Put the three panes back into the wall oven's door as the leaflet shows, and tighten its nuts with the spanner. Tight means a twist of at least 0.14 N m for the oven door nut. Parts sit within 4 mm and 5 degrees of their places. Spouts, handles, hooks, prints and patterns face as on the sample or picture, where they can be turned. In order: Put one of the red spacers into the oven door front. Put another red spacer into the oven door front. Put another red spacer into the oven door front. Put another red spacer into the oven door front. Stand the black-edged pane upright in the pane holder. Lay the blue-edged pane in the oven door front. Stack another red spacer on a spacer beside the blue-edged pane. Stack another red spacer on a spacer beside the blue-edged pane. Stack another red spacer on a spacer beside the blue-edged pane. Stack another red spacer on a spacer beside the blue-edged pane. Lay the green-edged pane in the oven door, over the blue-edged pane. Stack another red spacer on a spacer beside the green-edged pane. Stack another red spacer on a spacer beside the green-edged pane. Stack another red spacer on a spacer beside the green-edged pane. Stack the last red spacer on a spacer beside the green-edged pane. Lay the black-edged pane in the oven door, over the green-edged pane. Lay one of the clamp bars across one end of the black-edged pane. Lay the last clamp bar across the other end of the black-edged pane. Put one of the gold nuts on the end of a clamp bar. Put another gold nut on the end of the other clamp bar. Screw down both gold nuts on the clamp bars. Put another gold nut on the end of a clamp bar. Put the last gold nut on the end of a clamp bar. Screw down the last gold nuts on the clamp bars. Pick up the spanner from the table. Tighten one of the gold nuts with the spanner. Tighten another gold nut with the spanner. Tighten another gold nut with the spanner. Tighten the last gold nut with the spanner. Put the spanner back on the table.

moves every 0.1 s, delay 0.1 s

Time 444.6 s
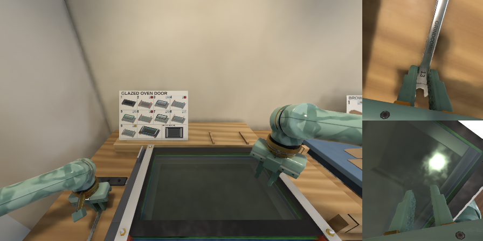C530 R565590311500600501568501427024e623532267 L419637313500600500401500487017e371569261 E500530

L500483499
L500474500
L500466500
L500458499
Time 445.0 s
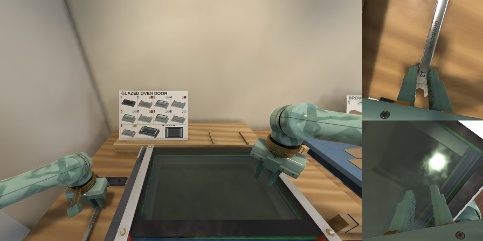C530 R565590311500600501568501427024e623532268 L419628313500600501401500487017e370566260 E500530

L501451500499499500500
L503449503499497500500
L506452507499495500500
L513463514499490500500
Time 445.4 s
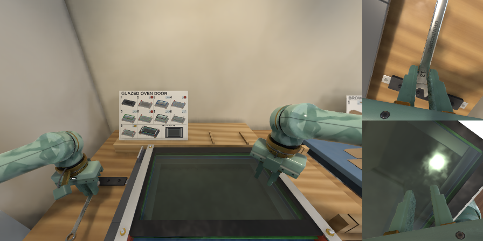C530 R565590311500600501568501427024e623532268 L420607314500600500401500484017e369558262 E500530

L519477520500485500500
L521490522500482500500
L521497522500482500500
L520499522500483500500
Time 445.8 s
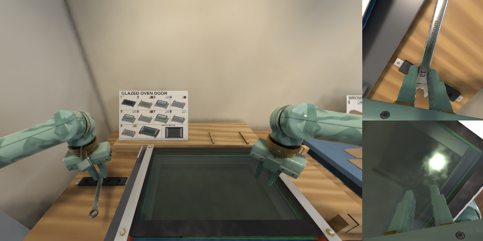C530 R565590311500600501568500427024e623532267 L428599323500600499408500462017e375554273 E500530

L521500523500482499500
L521500523500482499500
L520500522501483500500
L521500522501483500500
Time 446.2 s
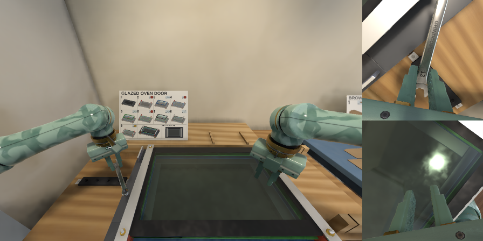C530 R565590311500600501568501427024e623532267 L437599333501600499422500438017e384553283 E500530

L521500522500482500500
L520500522500482500500
L521500522501483499500
L521499523501483499500
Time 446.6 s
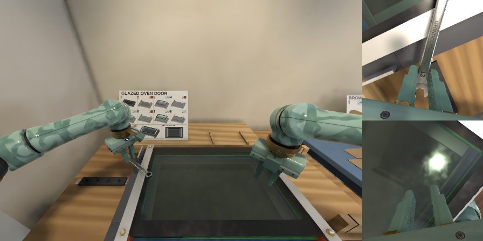C530 R565590311500600501568501427024e623532267 L447600343501600499442500419017e394552291 E500530

L520500523501482500500
L520500522501482500500
L520499522501483499500
L521499523500483499500
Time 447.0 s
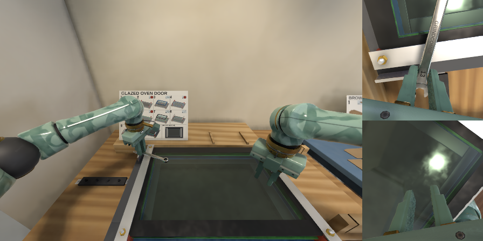C530 R565590311500600501568501427024e623532267 L456600353501600500466500406017e406550298 E500530

L521500522500483500500
L521500522501482500500
L520500522501482499500
L518500521501484499500
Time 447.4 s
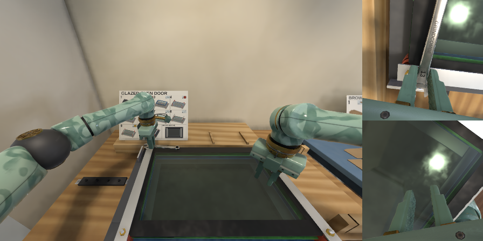C530 R565590311500600501568501427024e623532267 L465600363502600500493500400017e421549303 E500530

L516500519501486500500
L512500514501490500500
L508499508501494500500
L504499504501497500500
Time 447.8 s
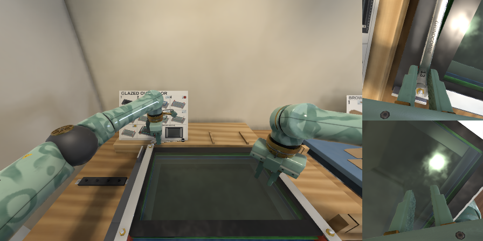C530 R565590311500600501568501427024e623532267 L472600370502600500512500401017e438548305 E500530

hold
hold
hold
L499504499500499498500
L499509499500499497500
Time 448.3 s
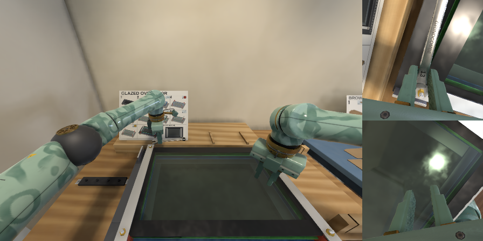C530 R565590311500600501568501427024e623532267 L472600371502600501514501401017e440547305 E500530

L499511499
L500509500500500499500
L501505500
hold
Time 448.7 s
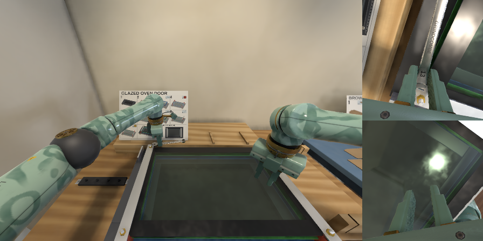C530 R565590311500600501568501427024e623532267 L472605371504600501515500401017e439550305 E500530

hold
hold
L498499499500498500500
L497499498500496500500
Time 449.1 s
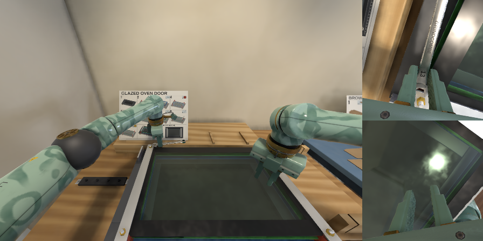C530 R565590311500600501568501427024e623532267 L472605371504600501515500401017e439550305 E500530

L497499498
L497499498
L496499498
L496499498
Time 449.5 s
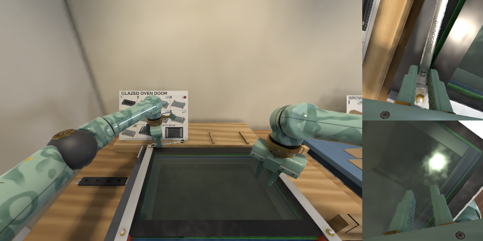C530 R565590311500600501568501427024e623532267 L471605370504600501518500402017e437550305 E500530

hold
hold
hold
L496499497
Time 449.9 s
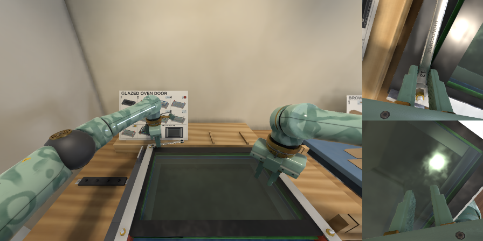C530 R565590311500600501568501427024e623532267 L470605370504600501518500402017e435551305 E500530

L492499495500500499500
L494499495500503499500
L498499496500507499500
L501499496500511500500
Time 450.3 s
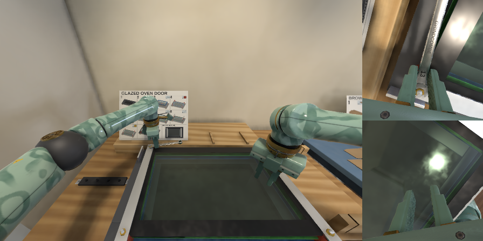C530 R565590311500600501568501427024e623532267 L468605369505600501515501401017e431551304 E500530

L501499495499514500500
L500499494499517500500e497498499
L500499494500518500500
L500499494500517500500
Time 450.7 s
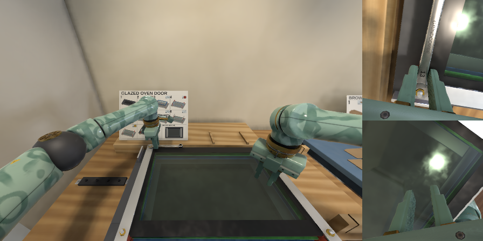C530 R565590311500600501568501427024e623532267 L468605367506600500493500400016e429551304 E500530

L499499493500517500500
L499499493500518500500
L499499493499518500500
L498499493499519501500
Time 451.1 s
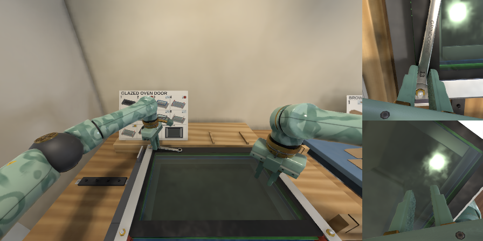C530 R565590311500600501568501427024e623532267 L468605365506600499468501405016e427552304 E500530

L498499493500518501500
L497498494500517500500
L497498494499515500500
L498498495499512501500
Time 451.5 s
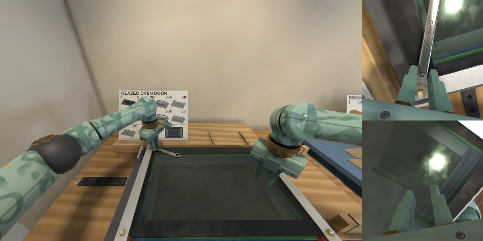C530 R565590311500600501568501427024e623532267 L467605363505600498447501415016e426553303 E500530

L498499496499509501500
hold
hold
L499498498500500501500
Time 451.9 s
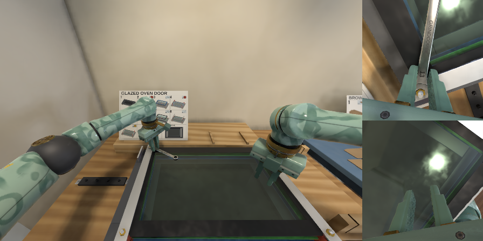C530 R565590311500600501568501427024e623532267 L467605363505600497440501420016e425554303 E500530

L499499499500497501500
L500498499500495500500
L501498500500493500500
L507499498
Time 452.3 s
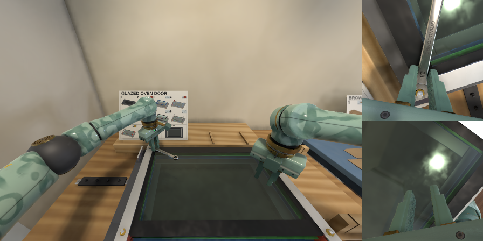C530 R565590311500600501568501427024e623532267 L467605363505600497445501417016e426554304 E500530

L511497496
L510489496499499500500
L505480498499498500500
L503479500500494500500
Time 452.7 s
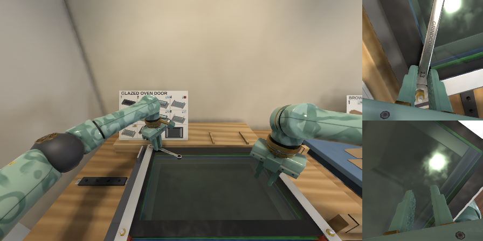C530 R565590311500600501568501427024e623532267 L471602362505600497448500415016e428552304 E500530

L503482503500490500500
L504488504500486500500
L504491505500484500500
L503492506500483500500
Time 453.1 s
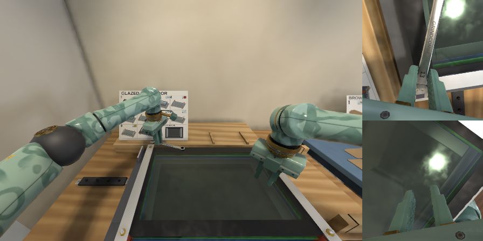C530 R565590311500600501568501427024e623532267 L473596364505600498463500407016e430548305 E500530

L504492506501482500500
L505492506501482500500
L504492505500483500500
L504493505500483500500
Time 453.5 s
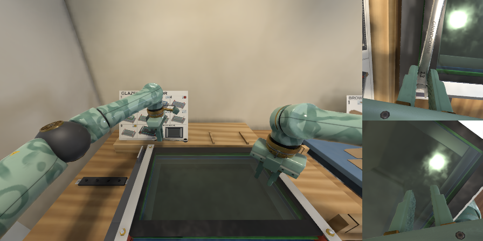C530 R565590311500600501568501427024e623532267 L475592367505600500490500401016e434545305 E500530

L504492506500482500500
L504493505500484500500
L503494504501487500500
L502495503501490500500
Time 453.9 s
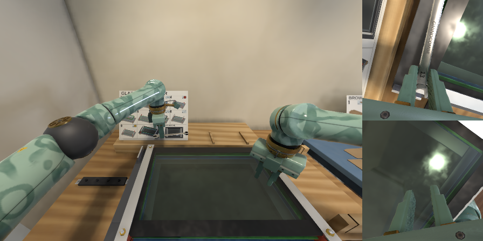C530 R565590311500600501568501427024e623532267 L476590369505600501515500401016e440542305 E500530

L501496502500493500500
hold
L501499500500499500500
L500499499
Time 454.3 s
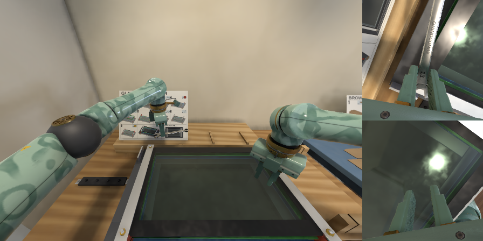C530 R565590311500600501568501427024e623532267 L477589370505600501524500403016e442541305 E500530

hold
hold
hold
B501494496
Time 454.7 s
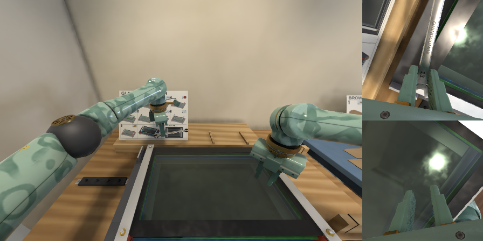C530 R565590311500600501568501427024e623532267 L477589370505600501524500403016e442541305 E500530

B502484490
B504474483
B506464477
B507455471
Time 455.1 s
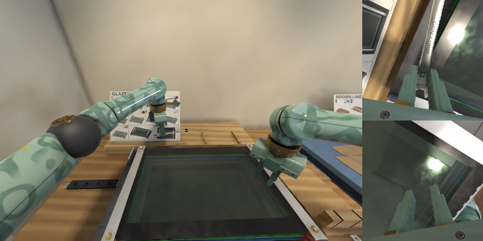C530 R565590311501600501568500427024e620532268 L477589370505600501524500403016e439541304 E500530

L501499500 B507448467
B507443463
B508440461
B508439460
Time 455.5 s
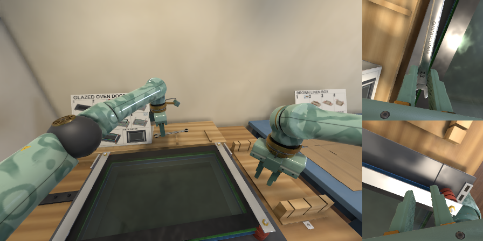C530 R565590311500600501568501427024e618532269 L477589370505600501524500403016e437541303 E500530

B508440461
B508442463
B508447466
B507453469
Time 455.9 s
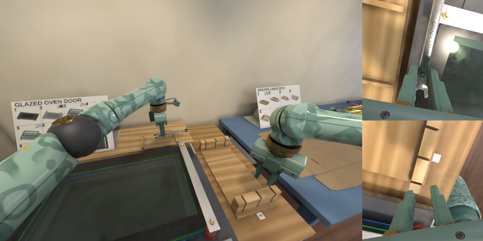C530 R565590311500600501568501427024e619532269 L477589370505600501524500403016e438541303 E500530

B505462475
B504470481
B503481488
hold
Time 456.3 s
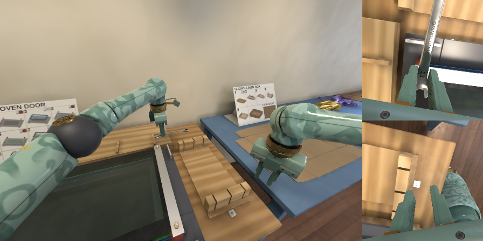C530 R565590311500600501568501427024e621532268 L477589370504600501524500403016e440541304 E500530

hold
hold
hold
hold
